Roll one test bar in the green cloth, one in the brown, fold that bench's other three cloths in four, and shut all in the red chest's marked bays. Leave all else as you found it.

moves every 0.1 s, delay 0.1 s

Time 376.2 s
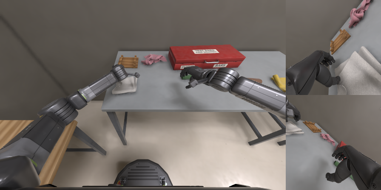C551 R559604361491594533477466591060t515509624i521584625m504584625r487585622l472587610e627567269 L458626397472592527505529405050t515486624i521421625m504421625r487420622l472419610e419590301 E500549

hold
L498496500500501499500e497495501
L497494501500501498500
L495491502500502496500
L495490502500503495500
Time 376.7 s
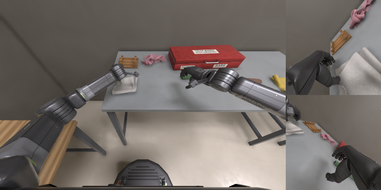C550 R559604361491594533477466591060t515509624i521584625m504584625r487585622l472587610e627567269 L457625397474593527504529404050t515486624i521421625m504421625r487420622l472419610e418589301 E500549

L496486501499504494500
L499485499498504493500
L499485499498504493500
L500488499498504494500
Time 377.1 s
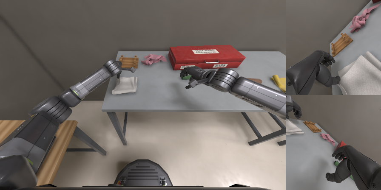C550 R559604361491594533477466591060t515509624i521584625m504584625r487585622l472587610e627567269 L457620398485595527501527404050t515486624i521421625m504421625r487420622l472419610e414587300 E500549

L499493499
hold
hold
hold
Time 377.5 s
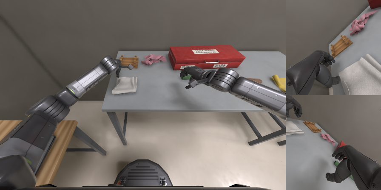C550 R559604361491594533477466591060t515509624i521584625m504584625r487585622l472587610e627567269 L457617398489596526500526403050t515486624i521421625m504421625r487420622l472419610e412586300 E500549

hold
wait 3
L500498498
L500498497 B502500500
L499499496 B503500500
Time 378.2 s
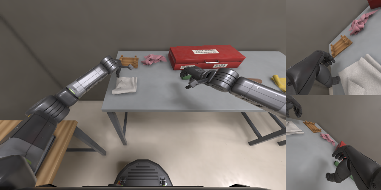C550 R559604361491594533477466591060t515509624i521584625m504584625r487585622l472587610e627567269 L457617398489596526500526403050t515486624i521421625m504421625r487420622l472419610e412586300 E500549

L498500496 B504500500
L498499494 B506500500
L499498492 B507499500
L499499491 B508499500
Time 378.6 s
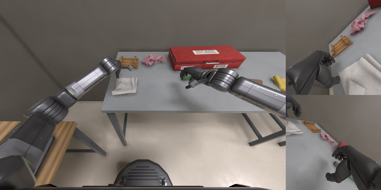C550 R559604361491594533477466591060t515509624i521584625m504584625r487585622l472587610e627567269 L457617396489596526500526403050t515486624i521421625m504421625r487420622l472419610e411587299 E500549

L499499489 B509500500
L499499489 B510500500
L498500488 B511500500
L498499487 B512499500
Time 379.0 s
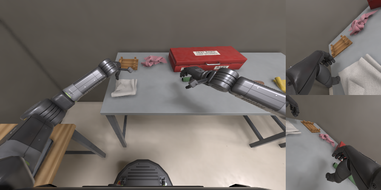C550 R559604361491594533477466591060t515509624i521584625m504584625r487585622l472587610e627567268 L457617391489596526500526403050t515486624i521421625m504421625r487420622l472419610e408588297 E500549

L498499486 B513499500
L499499486 B514499500
L499499484e490500494 B514500499
L499499484 B515500499
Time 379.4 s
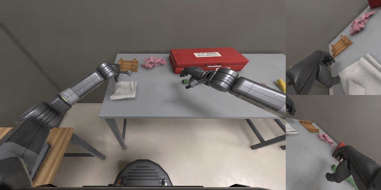C550 R559604361491594533477466591060t515509624i521584625m504584625r487585622l472587610e627567268 L456617386489596526500526403050t515486624i521421625m504421625r487420622l472419610e405589294 E500549

L498499483 B515499500
L498499483 B516499500
L499499482 B516499500
L499499483 B516499500
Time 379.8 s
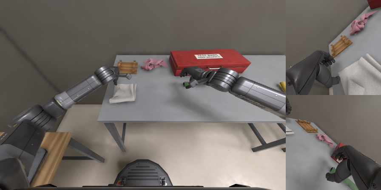C550 R559604361491594533477466591060t515509624i521584625m504584625r487585622l472587610e627567268 L456617379489596526500526403050t515486624i521421625m504421625r487420622l472419610e401590291 E500549

L499499482 B517499500
L498499482 B517500500
L498499483 B517500500
L498499482 B516499500
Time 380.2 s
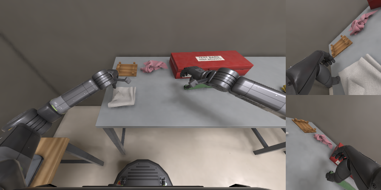C550 R559604361491594533477466591060t515509624i521584625m504584625r487585622l472587610e627567268 L456617371489596526500526403050t515486624i521421625m504421625r487420622l472419610e398591288 E500549

L498499482 B516499500
L499499483 B516499500
L499499484e493498495 B516499499
L499499484 B515500499
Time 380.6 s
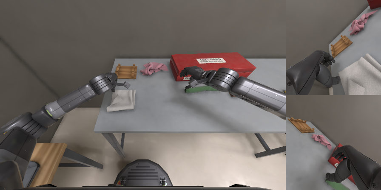C550 R559604361491594533477466591060t515509624i521584625m504584625r487585622l472587610e627567268 L455617364489596526500526403050t515486624i521421625m504421625r487420622l472419610e395592284 E500549

L499499485 B514500500
L498499485 B513499500
L499498486 B512499500
L500499487 B512500500
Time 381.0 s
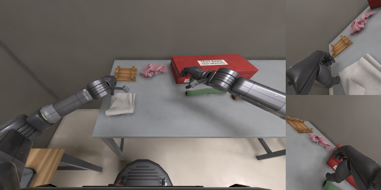C550 R559604361491594533477466591060t515509624i521584625m504584625r487585622l472587610e627567268 L455617358489596526500526403050t515486624i521421625m504421625r487420622l472419610e392592282 E500549

L499500489 B511500500
L498500490 B510499500
L499499490 B509499500
L500498491 B507500500
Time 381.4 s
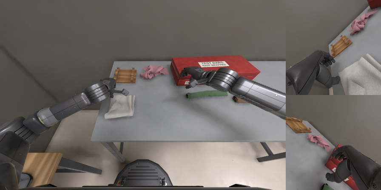C551 R559604361491594532477466591060t515509624i521584625m504584625r487585622l472587610e627567268 L455617353489596526500526403050t515486624i521421625m504421625r487420622l472419610e391592280 E500549

L500499492 B506500500
L499499493 B505500500
L499499495 B504500500
L499499497 B503500500
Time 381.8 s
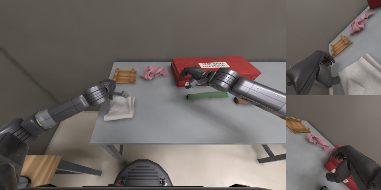C550 R559604361491594533477466591060t515509624i521584625m504584625r487585622l472587610e627567269 L455617350489596526500526403050t515486624i521421625m504421625r487420622l472419610e390593279 E500549

hold
hold
hold
hold
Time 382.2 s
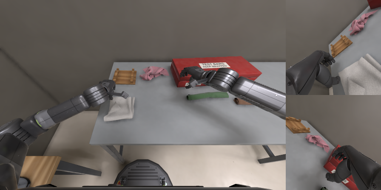C550 R559604361491594533477466591060t515509624i521584625m504584625r487585622l472587610e627567269 L455617350489596526500526403050t515486624i521421625m504421625r487420622l472419610e389593279 E500549

Lt500503501i499496501m500504498r500501500
Lt500511501i498487501m501521488r501515494l501506499
Lt500520500i496480500m501533469r502534477l504525492
Lt500522498i495480498m502528461r502535458l507540472
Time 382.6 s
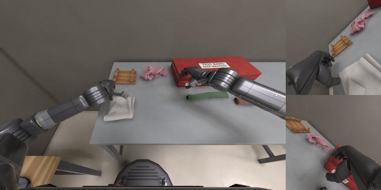C550 R559604361491594533477466591060t515509624i521584625m504584625r487585622l472587610e627567269 L455617350489596526500526403054t515493625i520411626m505436617r488431618l473424609e389593279 E500549

Li496487497m501513468r499520458l504532458
Lr501507474l502514462
Lm500502493r501501491l501502482
Lm500500495l501500496
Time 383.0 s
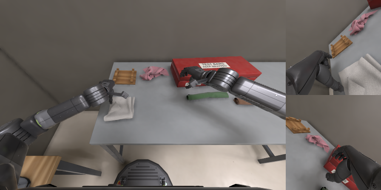C550 R559604361491594533477466591060t515509624i521584625m504584625r487585622l472587610e627567269 L455617350489596526500526403071t515511623i515395624m506457579r490460572l478462564e389593279 E500549

Lr500500498l501500498
hold
Lr500500498
Lr500500498l500500499
Lr500500498l500500499
hold
Lr500500498l500499499
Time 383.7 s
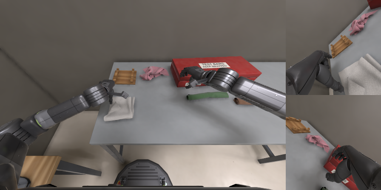C550 R559604361491594533477466591060t515509624i521584625m504584625r487585622l472587610e627567269 L455617350489596526500526403071t515512623i515394624m506457574r490461568l479461560e389593279 E500549

Lr500499499
Lr500499499
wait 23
L500499498499502500500t500496501i500504501
L501500496498504499500t500493501i500508502
L501500494497506498500t500491502i500509502
L502501493495508498500t500483503i500517503m500500497r500500497l500500498
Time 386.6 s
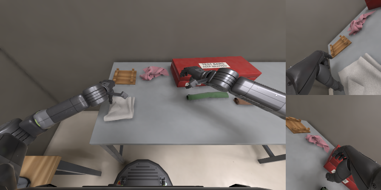C550 R559604361491594533477466591060t515509624i521584625m504584625r487585622l472587610e627567269 L455617349490596525497524403065t515508624i515399625m506457574r490460566l479461560e389592279 E500549

L503501491493511499500t500496500i500504500m501500500r500500499l500501500
L503501490492513499500t500497499i500503499m500500501
L503502489491514498500t500500499i500499499r500500501
L504503489491514499500t500490500i500510500m500500498r500500499l501499499
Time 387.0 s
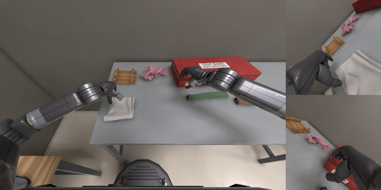C550 R559604361491594533477466591060t515509624i521584625m504584625r487585622l472587610e627567269 L457618346495599516482515403050t515498625i515409626m506457574r490460565l478461559e385589277 E500549

L504503489491514499500t500500499i500500499m500499500r500500501l501499500
L504503489491513500500t500497499i500503499m500500501
L504504490492512500500t500494500i500503500r500500501l500500501
L504505491493511501500t500488500i500508500
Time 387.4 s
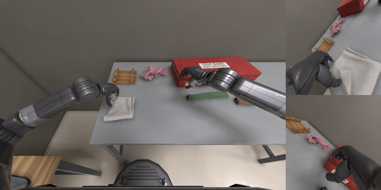C550 R559604361491594533477466591060t515509624i521584625m504584625r487585622l472587610e627567269 L458620341498600503462502407045t515494624i515413625m506456574r490460566l479461559e383586276 E500549

L503504493494508501500t500489500i500512500
L503504494496506501500t500495500i500507500m500500499r500500499
L502505496497504501500t501482496i502520496m500500497r500500497l500500498
L501506497498502501500t500499500i500503500m500499500r500499500l500501500
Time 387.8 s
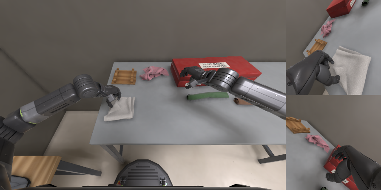C550 R559604361491594533477466591060t515509624i521584625m504584625r487585622l472587610e627567269 L460623337497600495451494413027t515482624i515424625m506457574r490460566l479461560e383585277 E500549

L500507498499501501500t500499500i500503500m500500501r500500501l500500501
L500509498499501500500t500505502i499494502
L500509498499501500500
L500508498499501501500
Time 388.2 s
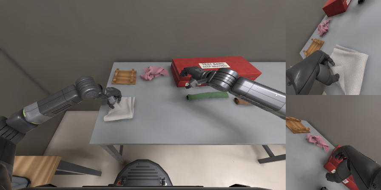C550 R559604361491594533477466591060t515509624i521584625m504584625r487585622l472587610e627567269 L460626336495600492448491415020t515478624i515430625m506457574r490460566l478461560e384586278 E500549

L500505499
L500503499
L500501499
L500500499
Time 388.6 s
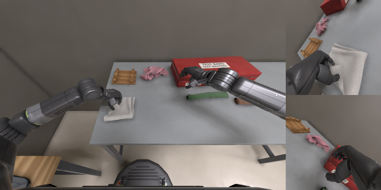C550 R559604361491594533477466591060t515509624i521584625m504584625r487585622l472587610e627567269 L460629336494599491448490415021t515479625i515428626m506457574r490460566l478461560e384587277 E500549

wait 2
L499499499t500497500i500502500
L499499498t500495500i500504500
L499500498499500500500t500493499i500505499l501500499
L498500497t500487497i501512497m500500497r500500498l501500497
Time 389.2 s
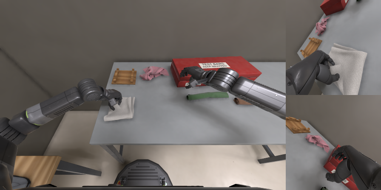C550 R559604361491594533477466591060t515509624i521584625m504584625r487585622l472587610e627567269 L460629336494599491448490415018t515476625i515430626m506457574r490460566l478461560e384587277 E500549

L498500498499500501500t501482495i502517495r500500497
L499499498i502514496m500500497r500500497l501500497
Lt501491497i501508498m500500497r500500497l501500497
Lt500495499i500505499m500500497r500500497
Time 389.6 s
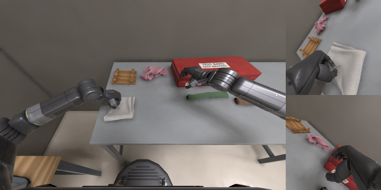C550 R559604361491594533477466591060t515509624i521584625m504584625r487585622l472587610e627567269 L460630335493599490448488416000t516459621i517446622m506457571r490460563l479461557e384587277 E500549

L499499499501501499500t500494499m500500497r500500497l500500498
L499499499502501499500t501493498i501506498m500500497r500500497l500500498
L499499499502500499500t501492498i501508498m500500497l500500498
L499499499502499499500m500500497r500499498l500499498
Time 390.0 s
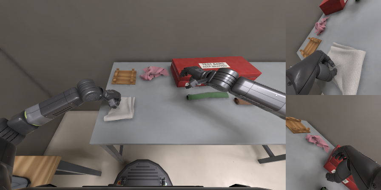C550 R559604361491594533477466591060t515509624i521584625m504584625r487585622l472587610e627567269 L460629335494599491447489416000t516459621i517446622m506457567r490460560l479461554e384587277 E500549

L499499499502500498500t501491497m500500497
L500498499502500498500t501490497i502509497m500499498r500499499l500499499
L500498499502500499500t501489496i502510496r500499499l500499499
L500498499502500499500m500499499
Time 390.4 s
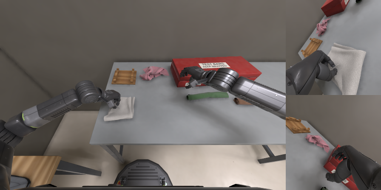C550 R559604361491594533477466591060t515509624i521584625m504584625r487585622l472587610e627567269 L460629335496600494447493415000t516459622i517446623m506456564r490459558l479460552e383587275 E500549

Lr499499499l500499499
Lr499499499
hold
Lr500498499
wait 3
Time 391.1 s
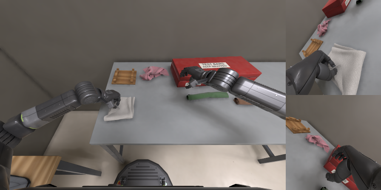C550 R559604361491594533477466591060t515509624i521584625m504584625r487585622l472587610e627567269 L460629335497600496447495415000t516458622i517447623m507455563r490457556l478458551e382587274 E500549

L499498499500502500500
L499496500501504500500
L498493501502507500500
L498491501503511500500
L498490501503513500500
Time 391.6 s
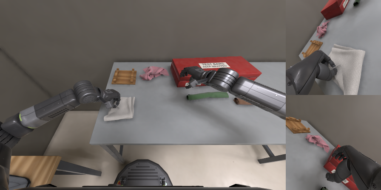C550 R559604361491594533477466591060t515509624i521584625m504584625r487585622l472587610e627567269 L460627335497600497442496419000t516458622i517447623m507455563r490457556l478458551e381586274 E500549

L498490502503514500500
L498491502503515500500e495489500
L497492503503515500500
L497494503503515500500
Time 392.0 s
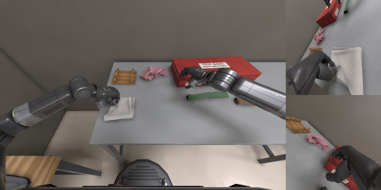C550 R559604361491594533477466591060t515509624i521584625m504584625r487585622l472587610e627567269 L459623337496600503424499435000t516458622i517447623m507455563r490457556l478458551e379581274 E500549

L497496503503515499500
L497496504503516499500
L496497504502517500500
L497497505502518500500
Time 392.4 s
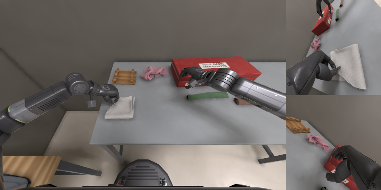C550 R559604361491594533477466591060t515509624i521584625m504584625r487585622l472587610e627567269 L458622339498600508413502452000t515458622i517447623m507455563r490457556l478458551e378580274 E500549

L497498506503519499500
L496498506503519499500
L496498505503518499500
L497497505503518499500
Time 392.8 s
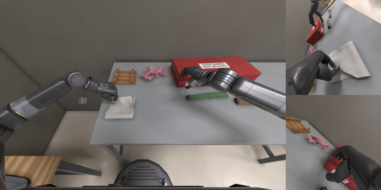C550 R559604361491594533477466591060t515509624i521584625m504584625r487585622l472587610e627567269 L456621341501599511403504478000t515458622i517447623m507455563r490457556l478458551e380580276 E500549

L497498505502517499500
L498500505502517499500
L498501505502517499500
L498501505502518499500
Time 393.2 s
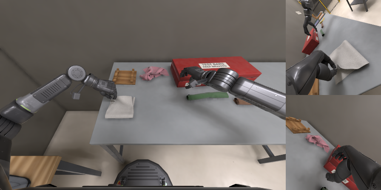C550 R559604361491594533477466591060t515509624i521584625m504584625r487585622l472587610e627567269 L455621344507599514400506504000t515458622i517447623m507455563r490457556l478458551e383581280 E500549

L498502506502519499500
L498503506502519498500
L498503505501518498500
L498503505501517498500
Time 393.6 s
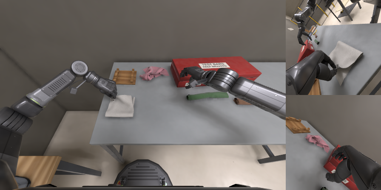C550 R559604361491594533477466591060t515509624i521584625m504584625r487585622l472587610e627567269 L455623347514598514407508535000t515458622i517447623m507455563r490457556l478458551e390583287 E500549

L499503505501516498500
L499504504501514499500
L499503503501512499500
L499501502501508499500
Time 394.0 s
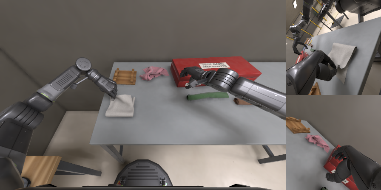C550 R559604361491594533477466591060t515509624i521584625m504584625r487585622l472587610e627567269 L455624349519598511416510554000t515458622i517447623m507455563r490457556l478458551e395583291 E500549

L499500500500505500500
L499500499
hold
hold
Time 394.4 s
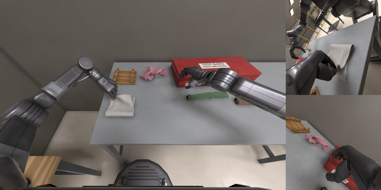C550 R559604361491594533477466591060t515509624i521584625m504584625r487585622l472587610e627567269 L454625349521597510421511561000t515458622i517447623m507455563r490457556l478458551e397583293 E500549

L500499499500501500500
L500501499500504500500t503479491i503519491m500500501r500501501l500500501
L500503498500506500500t506467481i506531481
L500504498501508500500t506466479i507532479e505498505
